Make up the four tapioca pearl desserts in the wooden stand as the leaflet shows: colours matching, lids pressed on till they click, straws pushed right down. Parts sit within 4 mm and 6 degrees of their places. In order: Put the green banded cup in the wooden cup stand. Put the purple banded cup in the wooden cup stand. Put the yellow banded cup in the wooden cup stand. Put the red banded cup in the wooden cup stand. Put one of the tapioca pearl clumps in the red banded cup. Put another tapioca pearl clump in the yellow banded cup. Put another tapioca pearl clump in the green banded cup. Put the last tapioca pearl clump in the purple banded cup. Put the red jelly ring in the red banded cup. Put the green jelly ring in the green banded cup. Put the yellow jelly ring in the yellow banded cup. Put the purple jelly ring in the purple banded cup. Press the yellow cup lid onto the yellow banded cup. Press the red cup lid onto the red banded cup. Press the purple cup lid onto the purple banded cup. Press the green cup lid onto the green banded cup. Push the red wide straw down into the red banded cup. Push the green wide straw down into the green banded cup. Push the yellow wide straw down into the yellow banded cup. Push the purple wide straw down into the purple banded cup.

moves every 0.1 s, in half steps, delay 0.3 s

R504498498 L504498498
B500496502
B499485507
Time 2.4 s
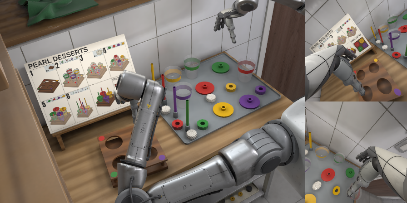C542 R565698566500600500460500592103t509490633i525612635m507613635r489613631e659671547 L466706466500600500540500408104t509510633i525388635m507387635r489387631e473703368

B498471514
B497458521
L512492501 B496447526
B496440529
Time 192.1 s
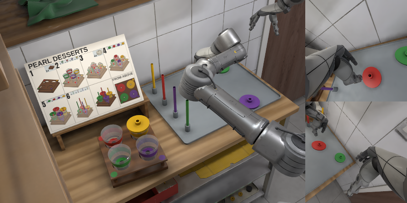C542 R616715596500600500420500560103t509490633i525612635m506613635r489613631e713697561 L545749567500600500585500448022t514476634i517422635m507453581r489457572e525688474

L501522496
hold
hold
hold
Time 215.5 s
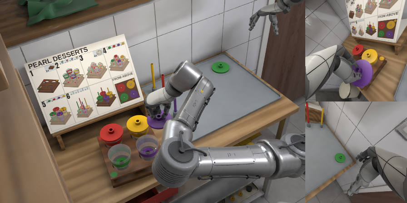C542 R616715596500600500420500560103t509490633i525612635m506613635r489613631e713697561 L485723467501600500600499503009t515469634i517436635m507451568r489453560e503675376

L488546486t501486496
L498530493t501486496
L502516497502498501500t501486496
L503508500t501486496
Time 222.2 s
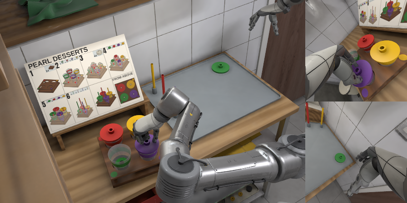C542 R616715596500600500420500560103t509490633i525612635m506613635r489613631e713698561 L476741459498600501599502515026t513484634i516432635m507452568r489453560e504679372

Lt500498500i501497500
Li501497500
Li502497500
Li502497500
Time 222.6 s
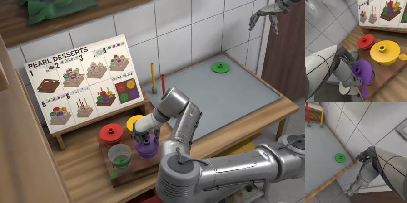C542 R616715596500600500420500560103t509490633i525612635m506613635r489613631e713697561 L476741459498600501599502515029t513485634i518427635m507452568r489453560e504679372

Li502497500
Li502497500
Li502496500
L502496497i502496500
Li502496500
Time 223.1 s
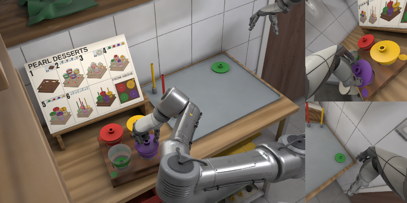C542 R616715596500600500420500560103t509490633i525612635m506613635r489613631e713697561 L476741459498600501599502515031t513484634i520423635m507452568r489453560e504679372

Li502496500
Li502496500
hold
Lt500497501i492500500m499501513r500504511
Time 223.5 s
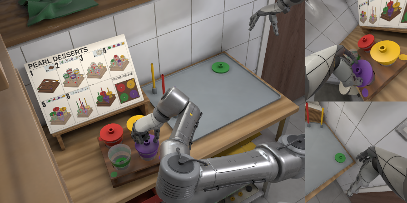C542 R616715596500600500420500560103t509490633i525612635m506613635r489613631e713697561 L476741458498600501599502515033t513484634i523418636m507452568r489453560e504679372

Lt501495501i492502500
Li494503500
L503494500t501496500i499505500m500500502
L503492500t501496500i500505500
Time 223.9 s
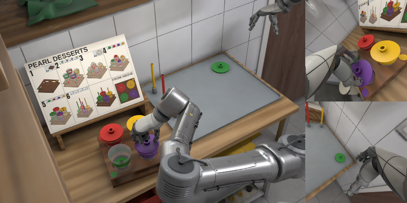C542 R616715596500600500420500560103t509490633i525612635m506613635r489613631e713697561 L476741458498600501599502515032t513483634i519415636m507453575r489456566e504679372

L501492498t501496500i500505500
Lt501496500i500505500
Lt501495500i500505500
Lt501495500i500506500
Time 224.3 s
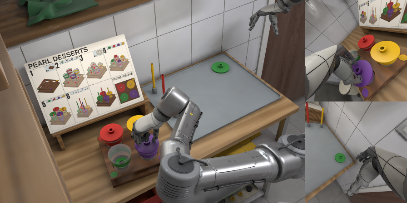C542 R616715596500600500420500560103t509490633i525612635m506613635r489613631e713697561 L476740458498600501599502515024t514477634i517421636m506453580r489457571e504678372

Lt501495500i500506500
Lt501495500i500506500
Lt501495500i500506500
Lt500501500i500506500
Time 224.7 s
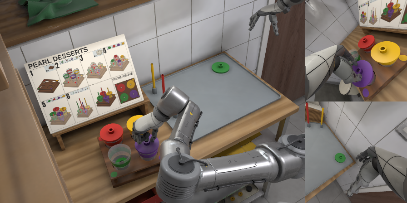C542 R616715596500600500420500560103t509490633i525612635m506613635r489613631e713698561 L476740458498600501599502515014t515471634i517428636m506453580r489457571e504678372

Lt500502500i500506500
L503496500t501494498i501505498
Lt502485497i501508497m500500497r500499498
L503496502t502481495i502512495r500500497
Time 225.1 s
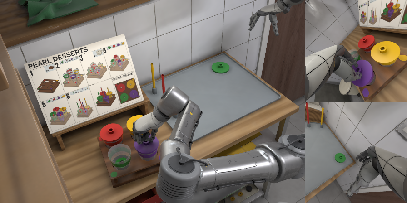C542 R616715596500600500420500560103t509490633i525612635m506613635r489613631e713698561 L476740458498600501599502515011t515470635i517434636m506453580r489457571e504678372

L502498501t502484496m500500496r500500497
L502500501t501485495i502515495m500500497r500500497
L501500498t501485495m500500497r500500497
Lt501485496m500500497r500500497
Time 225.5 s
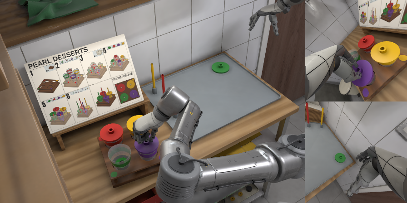C542 R616715596500600500420500560103t509490633i525612635m506613635r489613631e713698561 L476740459498600501599502515007t516467634i517434635m507453577r489457569e504678372

Lt501485496m500500497r500499497
Lt501485496m500500497r500499497
Lt499508500i500497500
Lt498511501
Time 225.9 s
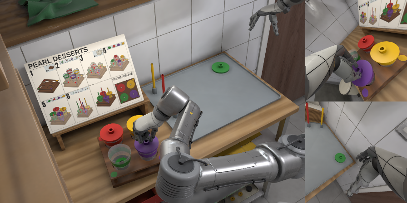C542 R616715596500600500420500560103t509490633i525612635m506613635r489613631e713697561 L476740459498600501599502515007t516467634i517434635m507453574r489457565e504679372

Lt498512501m500500499
Lt498512500i499497500
Li499497500
Lt499505499i501497500
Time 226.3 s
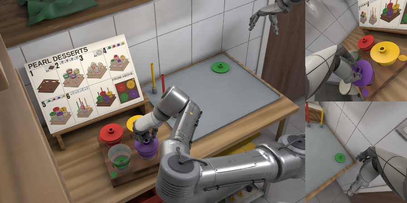C542 R616715596500600500420500560103t509490633i525612635m506613635r489613631e713698561 L476740459498600501599502515019t514477635i517431635m507453571r489456562e504679372

Lt500501499i502497500
Li502497500
Li502497500
Li502497500
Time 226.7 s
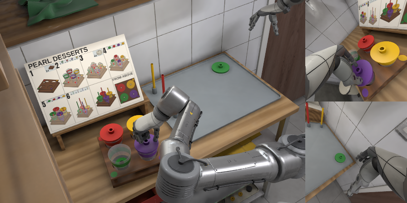C542 R616715596500600500420500560103t509490633i525612635m506613635r489613631e713698561 L476740459498600501599502515028t513484634i518428635m507453571r489456562e504679372

Li502497500
Li502496500
Li502496500
L503494500t500496500i495500500m500500510r500501509
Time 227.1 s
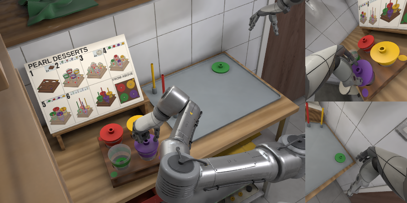C542 R616715596500600500420500560103t509490633i525612635m506613635r489613631e713697561 L476740459498600501599502515029t513484634i520424635m507453571r489456562e504679372

L503480500t501494500
L503466500m500500507
L504462505499502502500t500499500i499500500
L509462519499506502500t500496500i501505499m500500499
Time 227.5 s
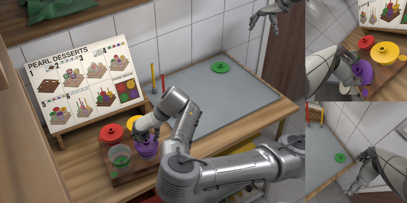C542 R616715596500600500420500560103t509490633i525612635m506613635r489613631e713698561 L476738459498600501599502515027t513481634i517422635m507453579r489457570e504678372

L516460546500510500500t500499500i500501500m500500501
L526460573500516500500i500502500m500500501
L533464594500520500500t500500501i500497500
L537470602500520500500t500499500i500499500e483486591
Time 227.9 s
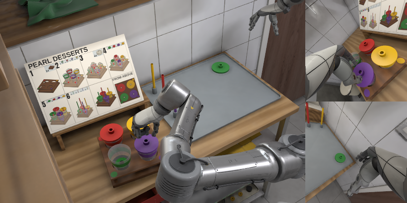C542 R616715596500600500420500560103t509490633i525612635m506613635r489613631e713698561 L477732462497600501599503512023t514477634i517424635m507453579r489457571e503677376

L541478602500520500500t500499500
L545484600500522500500
L548488600500522500500
L550492601502522501500
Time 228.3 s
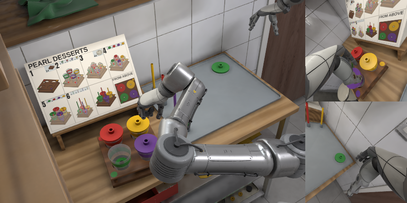C542 R616715596500600500420500560103t509490633i525612635m506613635r489613631e713697561 L484725482498600501600502499023t514477634i517422635m507453581r489457571e500674393

L553496601502522501500e504496592
L555498597503522500500
L558502597501520498500
L559506595501520498500
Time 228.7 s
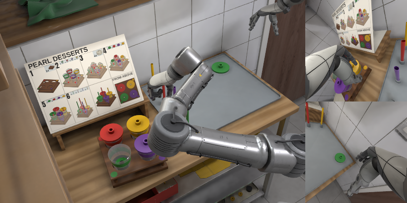C542 R616715596500600500420500560103t509490633i525612635m506613635r489613631e713697561 L494723503498600500598502483023t514476634i517422635m507453581r489457571e500674413

L560508594502520501500
L563510593502522501500e525508591
L564512592503522500500e529508589
L564512592503520500500e533512586
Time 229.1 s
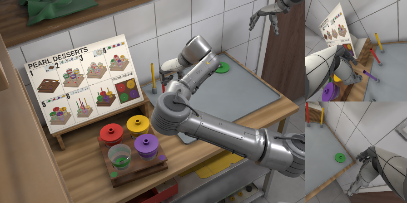C542 R616715596500600500420500560103t509490633i525612635m506613635r489613631e713697561 L506724524499600500595501468023t514476634i517422635m507453581r489457571e503675432

L564516589503520500500e536520586
L564518589500520500500e542520585
L565520587501520498500e544520579
L566520586503520500500e548522577
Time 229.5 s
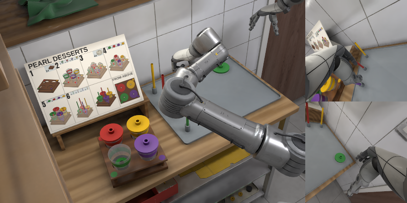C542 R616715596500600500420500560103t509490633i525612635m506613635r489613631e713697561 L520727544499600500589501454023t514476634i517422635m507453581r489457571e510676450

L566522586503520500500e553524576
L568522587503520500500e559526575
L568524587503520500500e563528573
L567524584503520500500
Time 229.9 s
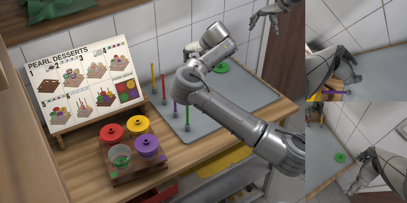C542 R616715596500600500420500560103t509490633i525612635m506613635r489613631e713697561 L535731563499600500581500442023t514476634i517422635m507453581r489457571e521680467

L567524581503520500500
L567526581503520500500
L568528583503520500500
L565534580502518501500e601538559
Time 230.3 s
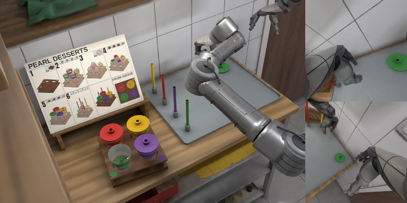C542 R616715596500600500420500560103t509490633i525612635m506613635r489613631e713697561 L550736582500600499572499430023t514476634i517422635m507453581r489457571e535685482

L561548572504516501500
L551562559504516501500
L533580539503512500500
L516582522504508501500
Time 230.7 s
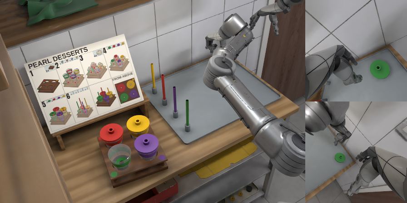C542 R616715596500600500420500560103t509490633i525612635m506613635r489613631e713697561 L564744599500600498562499421023t514476634i517422635m507453581r489457571e556693494

L504560508
L498530499
L496510495
hold
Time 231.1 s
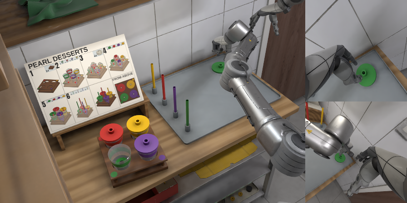C542 R616715596500600500420500560103t509490633i525612635m506613635r489613631e713697561 L571759608500600499555499416023t514476634i517422635m507453581r489457571e565704498

L499498494500500500500
hold
hold
hold
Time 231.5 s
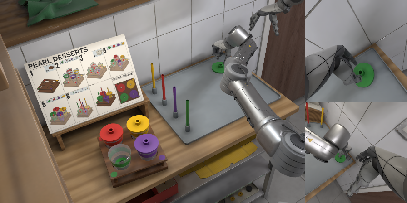C542 R616715596500600500420500560103t509490633i525612635m506613635r489613631e713697561 L571762608500600500555500416023t514476634i517422635m507453581r489457571e565706498

hold
L498496493
L496496492
hold
L499498494
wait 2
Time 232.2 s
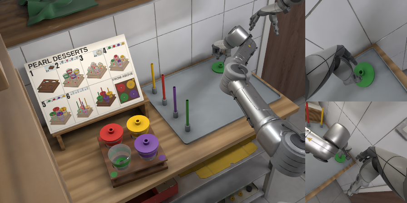C542 R616715596500600500420500560103t509490633i525612635m506613635r489613631e713697561 L571762607500600500555500416023t514476634i517422635m507453581r489457571e564705497

L498512496
L496526495
L496532495
L498528496
L501518496e515512503
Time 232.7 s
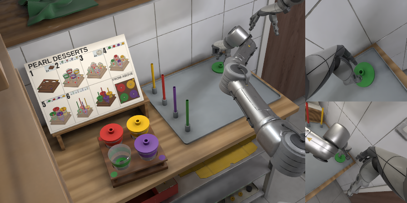C542 R616715596500600500420500560103t509490633i525612635m506613635r489613631e713697561 L570765607500600500555500416023t514476634i517422635m507453581r489457571e564707497

L501508496
L499500494
hold
hold
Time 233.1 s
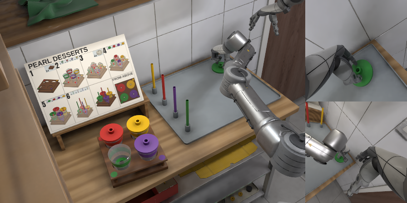C542 R616715596500600500420500560103t509490633i525612635m506613635r489613631e713697561 L570769607500600500555500416023t514476634i517422635m507453581r489457571e565709498

hold
Lt500499500i499501500
Lt501495500i500504500
Li500505500
Lt501496500i500505500
Lt501497500i500505500
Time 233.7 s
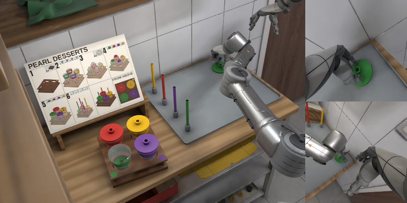C542 R616715596500600500420500560103t509490633i525612635m506613635r489613631e713697561 L570770607500600500555500416022t514476634i516423635m507453581r489457571e565709498

Lt501497500i500505500
Lt500497500i500505500
Lt500496500i500505500
Lt500501500i501506500
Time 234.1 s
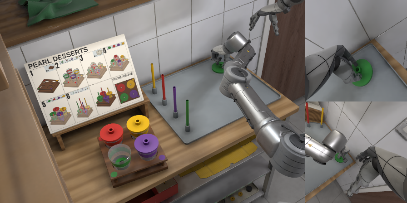C542 R616715596500600500420500560103t509490633i525612635m506613635r489613631e713697561 L570770607500600500555500416013t515470634i516429636m507453581r489457571e565709498

Lt500499500i500502500
Lt501494499i501506498m500500499r500500499
Lt501487497i501510496m500500496r500500497
L501496496t501484495i502514495
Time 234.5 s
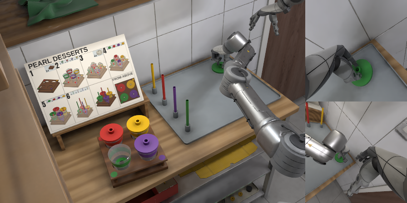C542 R616715596500600500420500560103t509490633i525612635m506613635r489613631e713697561 L570769607500600500555500416011t515470634i517433636m507453581r489457571e565709498

L501486496t501485496m500500496r500500497
L499468494t501485496m500500497r500500497
L498432493500498500500t501486496m500500497r500500497
L495400489500494500500t501486496m500500497r500500497
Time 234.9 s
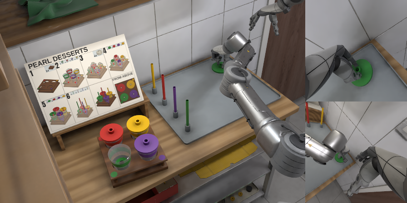C542 R616715596500600500420500560103t509490633i525612635m506613635r489613631e713697561 L570769607500600500555500416008t516468634i517434635m507453577r489457568e565709498

L492384484500494500500t501486496m500500497r500499497e498434499
L489386477500492500500t501486496m500500497r500499497
L482394470500490500500t501486496m500500497r500499497
L475408459498490499500t501486496m500500497r500499498
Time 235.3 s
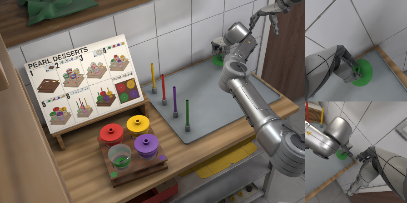C542 R616715596500600500420500560103t509490633i525612635m506613635r489613631e713697561 L569748606499600500558501418008t516468634i517434635m507453572r489456563e562698497

L470428453498490499500t501486496m500499497
L463448446498488499500t501486496r500498499e452462470
L453466428498486499500t501486496e432468457
L442474413498482499500t501486496e419476448
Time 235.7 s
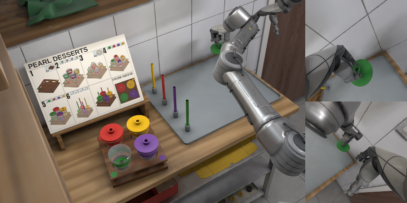C542 R616715596500600500420500560103t509490633i525612635m506613635r489613631e713697561 L565732599500600501563501422009t516468634i517434635m507452569r489455561e554686492

L434480404498480499500t501486496e418478440
L432482403498480499500t501486496e425478437
L433482401498480499500t501486496
L435484403497480500500t501486496
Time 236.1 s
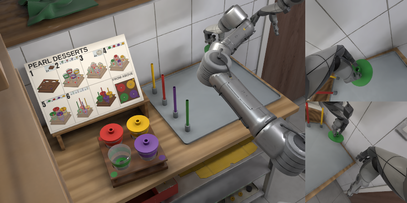C542 R616715596500600500420500560103t509490633i525612635m506613635r489613631e713697561 L552725581500600501573501432009t516468634i517434635m507452568r489453560e537679481

L433486401496480499500t501486496
L432486403497480498500t501486496e447486431
L432486403498480499500t501486496e452482427
L431486402497478500500t501486496
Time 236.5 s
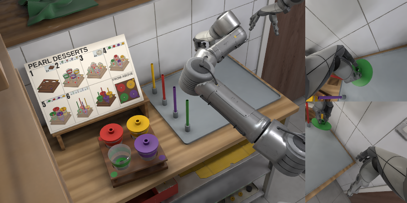C542 R616715596500600500420500560103t509490633i525612635m506613635r489613631e713697561 L540722563499600501581501441009t516468634i517434635m507452568r489453560e522675466

L431490402496478499500t501486496
L431492402497478498500t501486496
L431492402498480499500t501486496
L431492402498480499500t501486496e470494419
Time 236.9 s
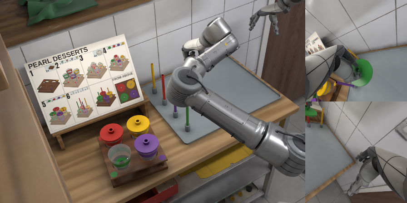C542 R616715596500600500420500560103t509490633i525612635m506613635r489613631e713697561 L525720544500600501589501454009t516468634i517434635m507452568r489453560e511672449

L429494404497478500500t501486496e475494419
L431496405497478500500t501486496e479498420
L431500405498478499500t501486496
L431500405498478499500t501486496
